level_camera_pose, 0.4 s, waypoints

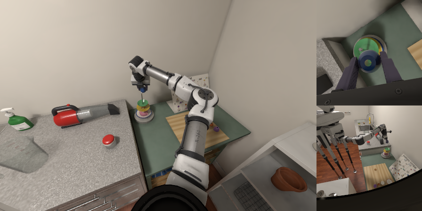R -107 389 640, 0 90 44, 100 0 -1, 40. Base. Head 14 40. Camera 697, 0 65 76, 100 0 0
R473597410500590544600500499040 B500500500 E500500

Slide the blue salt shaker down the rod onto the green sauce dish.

R472598412501590544600500498001
